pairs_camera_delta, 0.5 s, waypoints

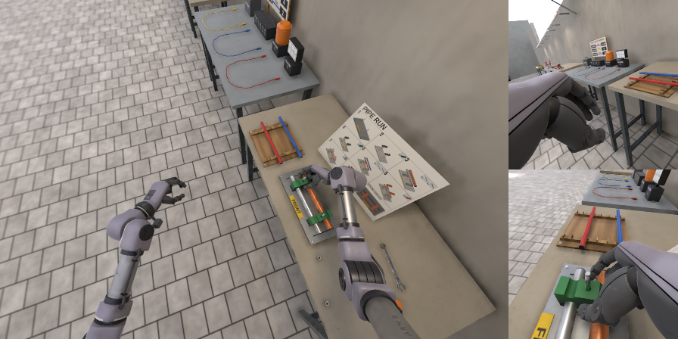R 227 54 866, -48 54 69, -18 -83 52, 24, tips 15 19 124, 23 74 126, 5 44 66, -12 41 58, -28 40 53. L -282 84 744, 45 8 89, 0 100 -9, 22, tips 15 -29 124, 22 -66 125, 5 -65 125, -11 -40 66, -27 -37 59. Base. Head 0 63. Camera 853, 0 -45 -89

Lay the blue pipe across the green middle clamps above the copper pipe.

R: position x=+3 y=-5 z=-8 grip=+2 thumb thumb_x=+0 thumb_y=-2 thumb_z=+0 index index_x=+0 index_y=+1 index_z=+0 middle middle_x=+0 middle_y=+0 middle_z=+8 ring ring_x=+0 ring_y=-2 ring_z=+8 little little_x=+0 little_y=-2 little_z=+6 | L: position x=-7 y=-4 z=+2 rotation rx=-1.0 ry=+0.2 rz=-0.1 grip=+3 thumb thumb_x=+0 thumb_y=+3 thumb_z=+0 index index_x=+0 index_y=+0 index_z=+0 middle middle_x=+0 middle_y=-1 middle_z=+0 ring ring_x=+0 ring_y=+0 ring_z=+0 little little_x=+0 little_y=+0 little_z=-1 | base forward=+0 left=+0 turn_left=+0.0
